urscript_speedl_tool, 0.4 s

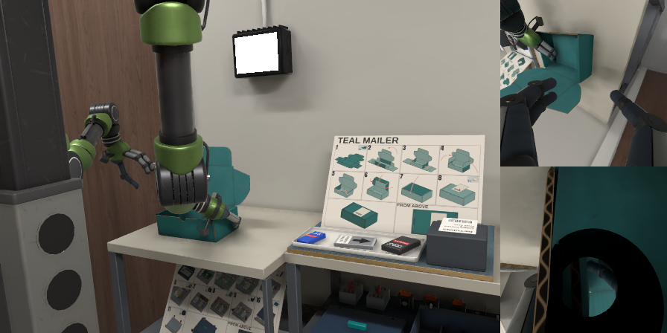R -84 389 1288, 38 63 68, -87 0 49, 5, tips 0 -12 144, 12 10 145, -12 10 145. L -377 241 1400, 64 76 -10, -64 60 48, 79, tips 0 49 145, 12 -47 147, -12 -48 147. Base. Camera 418, -1 16 99, 100 6 0

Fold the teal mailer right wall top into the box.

speedl(in_tool([-0.036, 0.000, -0.031, -0.01, 0.01, 0.00]), a=5) # right
rq_move(235) # right
set_thumb([0.000, -0.028, 0.008]) # right
set_index([0.000, 0.021, 0.005]) # right
set_middle([0.000, 0.023, 0.007]) # right
speedl(in_tool([0.000, 0.000, 0.000, 0.00, 0.00, 0.00]), a=5) # left
rq_move(93) # left
set_thumb([0.000, 0.000, 0.000]) # left
set_index([0.000, 0.000, 0.000]) # left
set_middle([0.000, 0.000, 0.000]) # left
set_base([0.000, 0.000, 0.000])
